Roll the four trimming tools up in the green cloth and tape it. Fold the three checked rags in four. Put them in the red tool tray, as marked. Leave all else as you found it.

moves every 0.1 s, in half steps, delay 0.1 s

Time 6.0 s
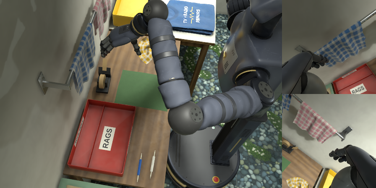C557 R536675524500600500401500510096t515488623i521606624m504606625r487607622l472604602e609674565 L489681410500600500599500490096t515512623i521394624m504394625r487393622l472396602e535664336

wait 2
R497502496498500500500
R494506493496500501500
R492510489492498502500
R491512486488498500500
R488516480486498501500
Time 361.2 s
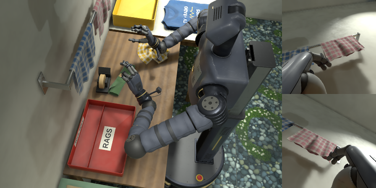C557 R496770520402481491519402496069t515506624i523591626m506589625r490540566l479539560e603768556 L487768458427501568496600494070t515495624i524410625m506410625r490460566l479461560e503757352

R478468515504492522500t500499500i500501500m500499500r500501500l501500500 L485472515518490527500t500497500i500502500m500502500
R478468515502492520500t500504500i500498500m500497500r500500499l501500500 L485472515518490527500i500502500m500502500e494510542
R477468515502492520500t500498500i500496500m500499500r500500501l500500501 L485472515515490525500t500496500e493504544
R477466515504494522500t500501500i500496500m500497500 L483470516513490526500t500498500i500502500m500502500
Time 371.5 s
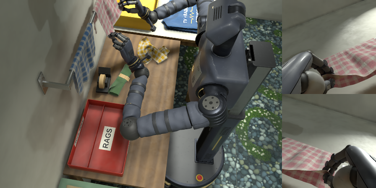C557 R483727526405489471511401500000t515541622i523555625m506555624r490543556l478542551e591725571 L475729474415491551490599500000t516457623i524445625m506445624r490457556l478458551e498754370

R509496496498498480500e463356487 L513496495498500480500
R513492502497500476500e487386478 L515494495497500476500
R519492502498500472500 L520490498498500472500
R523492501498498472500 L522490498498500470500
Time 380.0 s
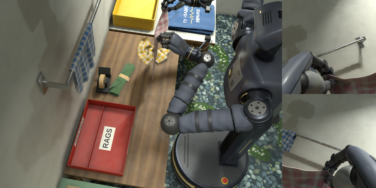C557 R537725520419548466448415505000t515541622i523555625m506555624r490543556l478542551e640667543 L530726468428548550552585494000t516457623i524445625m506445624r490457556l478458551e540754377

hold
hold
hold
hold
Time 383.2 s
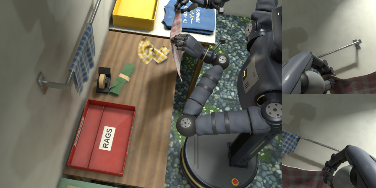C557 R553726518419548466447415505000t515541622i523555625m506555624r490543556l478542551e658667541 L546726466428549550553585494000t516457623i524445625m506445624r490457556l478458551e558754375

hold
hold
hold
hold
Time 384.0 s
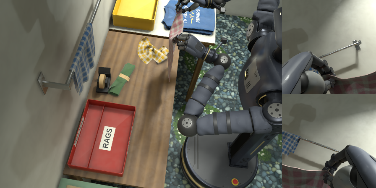C557 R554725518419548466448415505000t515541622i523555625m506555624r490543556l478542551e658667541 L548725466428548550552585494000t516457623i524445625m506445624r490457556l478458551e558754375

hold
hold
hold
hold
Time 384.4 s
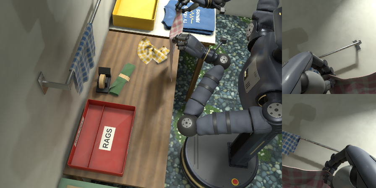C557 R554725518419548466448415505000t515541622i523555625m506555624r490543556l478542551e658667541 L547726466428548550552585494000t516457623i524445625m506445624r490457556l478458551e558754375

hold
hold
hold
hold
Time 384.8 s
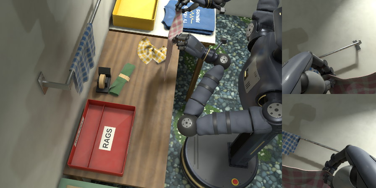C557 R554725518419548466448415505000t515541622i523555625m506555624r490543556l478542551e658667541 L547726466428548550552585494000t516457623i524445625m506445624r490457556l478458551e558754375

hold
hold
hold
hold
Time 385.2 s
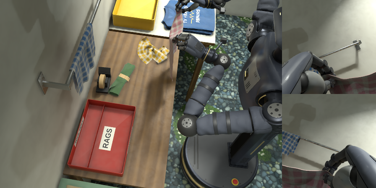C557 R554725518419548466448415505000t515541622i523555625m506555624r490543556l478542551e658667541 L547726466428548550552585494000t516457623i524445625m506445624r490457556l478458551e558754375

hold
hold
hold
hold
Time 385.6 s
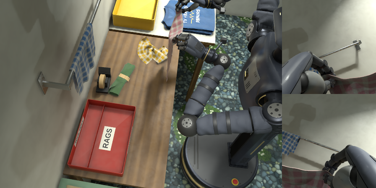C557 R554725518419548466448415505000t515541622i523555625m506555624r490543556l478542551e658667541 L547726466428548550552585494000t516457623i524445625m506445624r490457556l478458551e558754375

hold
hold
hold
hold
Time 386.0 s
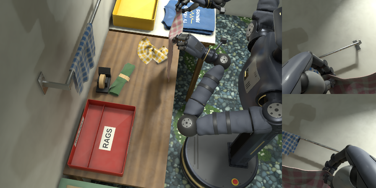C557 R554725518419548466448415505000t515541622i523555625m506555624r490543556l478542551e658667541 L547726466428548550552585494000t516457623i524445625m506445624r490457556l478458551e558754375

hold
hold
hold
hold
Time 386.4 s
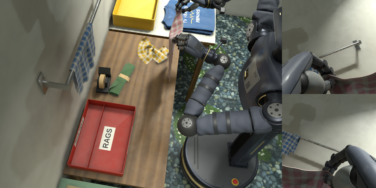C557 R554725518419548466448415505000t515541622i523555625m506555624r490543556l478542551e658667541 L547726466428548550552585494000t516457623i524445625m506445624r490457556l478458551e558754375

hold
hold
R499508494e500510510 L498508492
R497520484500500498500e501524522 L498520482500500498500
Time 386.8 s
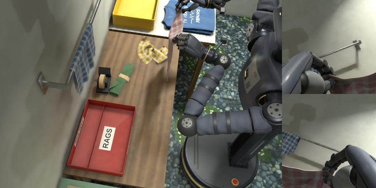C557 R554725518419548466448415505000t515541622i523555625m506555624r490543556l478542551e658667541 L547726466428548550552585494000t516457623i524445625m506445624r490457556l478458551e558754375

R494538473499500494500e493540536 L496538468499500494500
R490552463498500492500e477546539 L493552457500500492500
R489562455500500492500e461548541 L492562451500500492500
R488566451500500492500e453554540 L491566449500500492500
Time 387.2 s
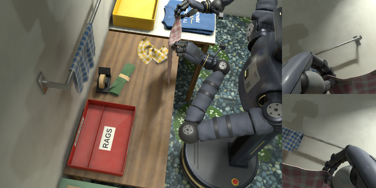C557 R553735512421551466444417506000t515541622i523555625m506555624r490543556l478542551e653677550 L546735459430551550556583494000t516457623i524445625m506445624r490457556l478458551e560760363

R490564453498500492500e453560540 L491562449500500492500
R492558459498500492500 L494558452498500492500
R494542471 L497542464
R496528480499498496500 L497528476499498496500
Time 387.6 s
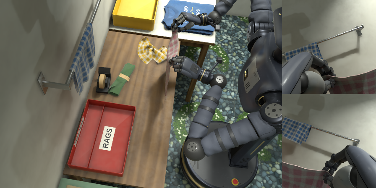C557 R550748503424555466440420507000t515541622i523555625m506555624r490543556l478542551e645690557 L545748448433555549560580493000t516457623i524445625m506445624r490457556l478458551e566765349

R498514490 L498514490
L500504498
hold
hold
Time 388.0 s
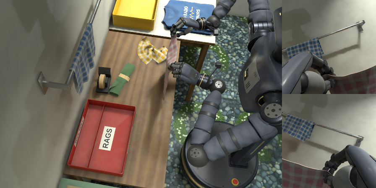C557 R550750501425556465439421506000t515541622i523555625m506555624r490543556l478542551e644692558 L545750447433556549561579494000t516457623i524445625m506445624r490457556l478458551e567766347

hold
hold
hold
hold
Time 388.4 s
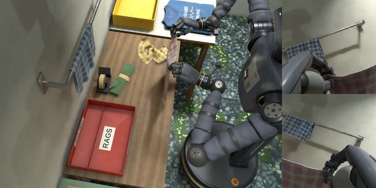C557 R550750501425556465439421506000t515541622i523555625m506555624r490543556l478542551e644692558 L545750447433556549561579494000t516457623i524445625m506445624r490457556l478458551e567766347

Re516520509
Re532540516
Re536548517
Re533546514
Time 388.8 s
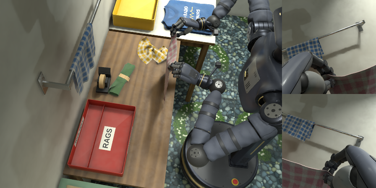C557 R550750501425556465439421506000t515541622i523555625m506555624r490543556l478542551e649699561 L545750446433556549561579494000t516457623i524445625m506445624r490457556l478458551e567766347

Re529542510
Re524536507 L500500498
Re520532506
Re517530505
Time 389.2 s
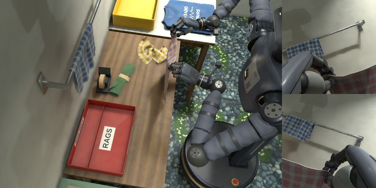C557 R550750501425556465439421506000t515541622i523555625m506555624r490543556l478542551e654707563 L545750446433556549561579494000t516457623i524445625m506445624r490457556l478458551e567766347

Re515526503
Re513524501
Re513524501
hold
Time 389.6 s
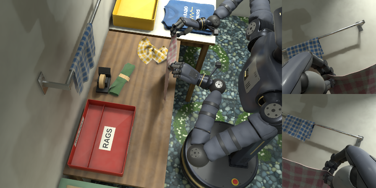C557 R550750501425556465439421506000t515541622i523555625m506555624r490543556l478542551e657711563 L545750446433556549561579494000t516457623i524445625m506445624r490457556l478458551e567766347

R500502500e506518501 L500504500
R498508500e500514502 L496510499
R492516500500502498500 L490518500502502498500
R486526501501502496500 L484526501e505500485
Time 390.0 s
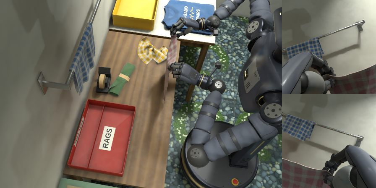C557 R550751501425555465439421506000t515541622i523555625m506555624r490543556l478542551e658715563 L544751446433556549561579494000t516457623i524445625m506445624r490457556l478458551e567766347

R476532501501500496500 L476532501501500496500
R468532503499500496500 L466532503499500496500
R462532506499500494500 L462532504499500494500
R460530506 L460530504
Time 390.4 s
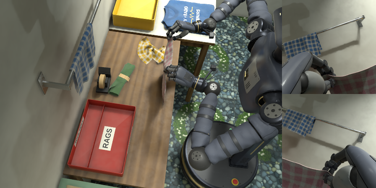C557 R544758501426558465436423507000t515541622i523555625m506555624r490543556l478542551e652724565 L538758447435558549564577493000t516457623i524445625m506445624r490457556l478458551e569767343

R460530504501500496500 L460530504499500496500e500496492
R460532504 L462532504499500496500e501496494
R462534504499500496500 L462534504499500496500e503500495
R464536505499500496500 L464536503501500496500e504504497
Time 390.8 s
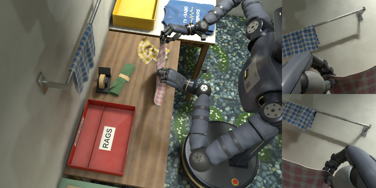C557 R537764502428560465434425506000t515541622i523555625m506555624r490543556l478542551e648731564 L531764448437560549566575493000t516457623i524445625m506445624r490457556l478458551e569766342

R466536505499502496500 L464534503
R466536503 L466534503499500496500
R464536503499500496500 L466536503
R464536503 L464536503499500496500
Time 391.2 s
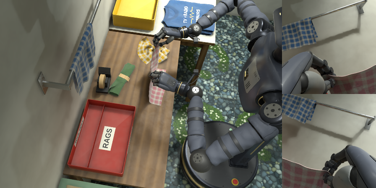C557 R528773503430562465432427507000t515541622i523555625m506555624r490543556l478542551e641742563 L522773449439562549568573493000t516457623i524445625m506445624r490457556l478458551e570768342

R466534503499500496500 L464536503
R466534503501500496500 L464534503501500496500e497498507
R464534505501500496500 L466534503499500496500
R464536505499500496500 L464534505499500496500
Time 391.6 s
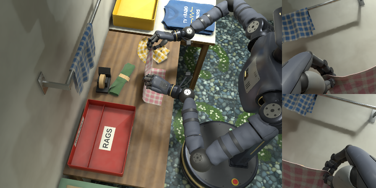C557 R521779504431564465430429507000t515541622i523555625m506555624r490543556l478542551e637747561 L516780450440563549570571493000t516457623i524445625m506445624r490457556l478458551e570768343

R464536505499502496500 L466536505499500494500
R466536503499502496500 L464534503
R468532503501500494500 L468532503499500496500
R472530504 L472530502501500496500
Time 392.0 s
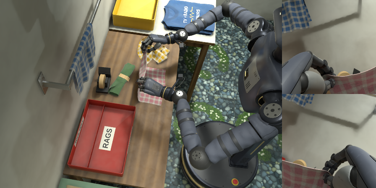C557 R514787505433566465428431508000t515541622i523555625m506555624r490543556l478542551e631754557 L508787451442566548572569492000t516457623i524445625m506445624r490457556l478458551e570769346

R478520504500500498500 L480522502
R488514502 L486514501500500498500e495496505
R494506501 L494506499
hold
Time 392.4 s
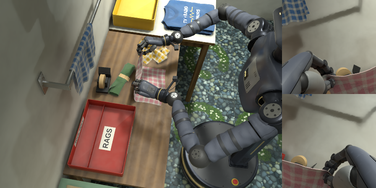C557 R509792505435567464426433508000t515541622i523555625m506555624r490543556l478542551e627758555 L503793451444567549574567492000t516457623i524445625m506445624r490457556l478458551e569770348

hold
hold
hold
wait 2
R504502499 L504502499
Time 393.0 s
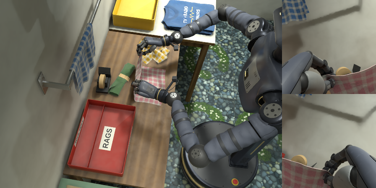C557 R509793505435567465426433508000t515541622i523555625m506555624r490543556l478542551e627758555 L503793451444567549574567492000t516457623i524445625m506445624r490457556l478458551e569770348

R510504498 L508504500
R520508498 L516508499
R528512498 L524512497500500502500
R534516497500500502500 L530518496
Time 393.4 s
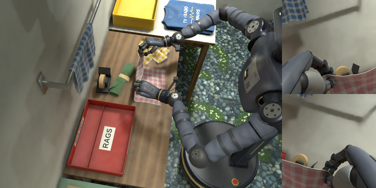C557 R512794505435567465426433508000t515541622i523555625m506555624r490543556l478542551e630758555 L506794451444567549573567492000t516457623i524445625m506445624r490457556l478458551e571771347

R538520496 L534520497500500502500
R538522496500500502500 L534524497501500504500
R536524497501500504500 L534524497e513516495
R536526497 L534526497500500502500
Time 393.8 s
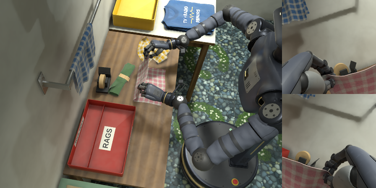C557 R519798504434566465427432507000t515541622i523555625m506555624r490543556l478542551e635760556 L512799450442565549572569493000t516457623i524445625m506445624r490457556l478458551e574775346

R536526495 L532526497498502502500
R534526495498502502500 L530528496
R532530497 L530528496500502502500
R532532497500502502500 L530532498500502502500
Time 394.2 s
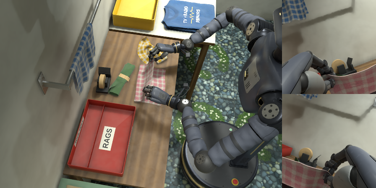C557 R528805503432565465429430508000t515541622i523555625m506555624r490543556l478542551e641762555 L520805449442565549571570492000t516457623i524445625m506445624r490457556l478458551e578779345

R532532497500502502500 L528532498501502504500
R532532496500502502500 L528532496e516512497
R530534496500502502500 L528534496500502502500
R528534498500502502500 L526534497500502502500
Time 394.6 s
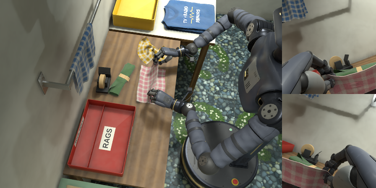C557 R533811503431564466430429509000t515541622i523555625m506555624r490543556l478542551e644763555 L525811449441564550569571491000t516457623i524445625m506445624r490457556l478458551e581782344

R530534498500502502500 L528534496500502502500
R530534496500502502500 L528534496500504502500
R530534496500502502500 L526534497
R524530497500502502500 L522530498500502502500
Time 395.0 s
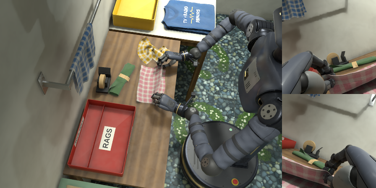C557 R540818502429563468431428510000t515541622i523555625m506555624r490543556l478542551e647765554 L531818448441563552568572490000t516457623i524445625m506445624r490457556l478458551e585785344

R520526498500502502500 L520526498
R514518497 L514520497
R510512498 L508512498e500500502
R504506499
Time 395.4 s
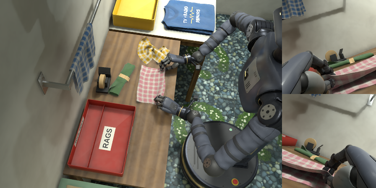C557 R543823502428562468432427510000t515541622i523555625m506555624r490543556l478542551e648767552 L534823448441562552568573489000t516457623i524445625m506445624r490457556l478458551e588787344

L500500500
R500500500
hold
L502500500
R502502502 L504502499
R504504501 L506504499
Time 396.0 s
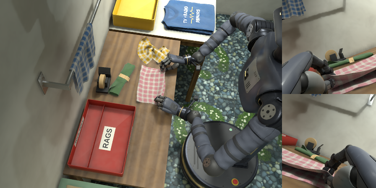C557 R544823502428562468432427510000t515541622i523555625m506555624r490543556l478542551e649767552 L535824448441562552568573489000t516457623i524445625m506445624r490457556l478458551e588787344

R506504501 L506504501
R506502499500502502500 L506504501500502502500
R504502499
L502500498500500500500
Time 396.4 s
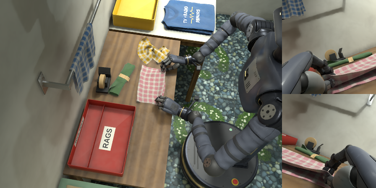C557 R545824502428562469433427511000t515541622i523555625m506555624r490543556l478542551e649768552 L536824448441562552567573489000t516457623i524445625m506445624r490457556l478458551e589787344

hold
hold
R500498500 L498498500
R498496500t501505499 L498496500t500497498i499502499m500502499r500501502l500501501
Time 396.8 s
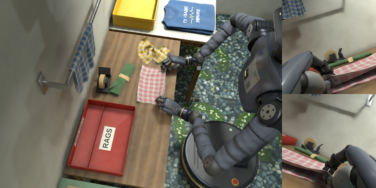C557 R545824502428562469433427511000t515541622i523555625m506555624r490543556l478542551e649768552 L536824448441562552567573489000t516457623i524445625m506445624r490457556l478458551e589787344

R496494501t501502500i500499500m500499500r500499502l500500501 L496494501t500504500i500498500m500498500r500502506l501501503
R496494501t500495501i501504500m500504501r500498506l500499503 L496496501t499509502i500495501m500496501r500503507l501502507
R496496501t500490501i501507500m500507501r500497507l501498507 L496496501t499513502i500492501m500492501r500501507l500501504
R496496501i501505501m500506501r500498507 L496496501t500508501i500495501m500495501
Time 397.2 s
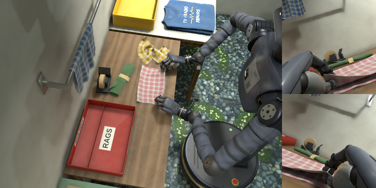C557 R544823502428562469433427511007t515537623i524559625m506559625r490541561l478540555e649768552 L535823448441562552567573489009t515465624i523440626m506441625r490460563l479460556e588787344

R496496501t500491501i500507501m500507501 L496494501t500508500i500494500m500493500r500500502l500500502
R496496501l500500502 L496494501t500504500m500496500r500500502
Rm500503500r500500502
Ll500500501
